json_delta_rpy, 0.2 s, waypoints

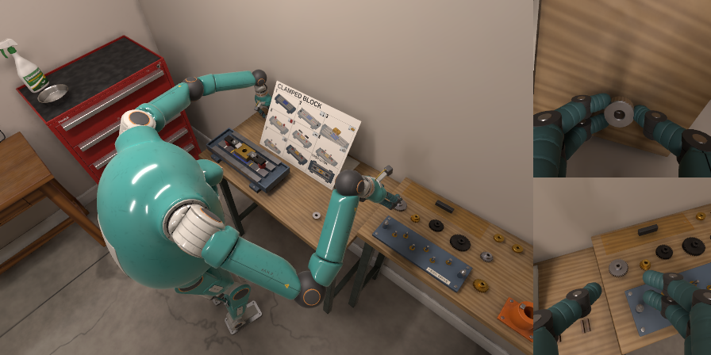R 563 -391 230, 69 -6 -72, -9 -100 0, 41, tips 0 -30 145, 12 29 146, -12 29 147. L 610 371 19, 8 2 -100, -47 88 -2, 21, tips 0 18 145, 12 -19 146, -12 -20 146. Base. Camera 5 -710 1066, 28 56 -78, 82 -56 -11

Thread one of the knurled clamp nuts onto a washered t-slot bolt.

{"right": {"position": {"x": 0.0, "y": -0.1, "z": -0.1}, "thumb": {"thumb_x": 0.0, "thumb_y": -0.9, "thumb_z": -0.1}, "index": {"index_x": 0.0, "index_y": 0.1, "index_z": -0.1}, "middle": {"middle_x": 0.0, "middle_y": -0.1, "middle_z": 0.1}}, "left": {"position": {"x": 0.0, "y": 0.0, "z": 0.5}, "grip": 0.05, "thumb": {"thumb_x": 0.0, "thumb_y": -14.0, "thumb_z": -5.0}, "index": {"index_x": 0.0, "index_y": 11.8, "index_z": -4.0}, "middle": {"middle_x": 0.0, "middle_y": 12.9, "middle_z": -4.4}}, "base": {"forward": -0.1, "left": -0.1, "turn_left": 0.0}}
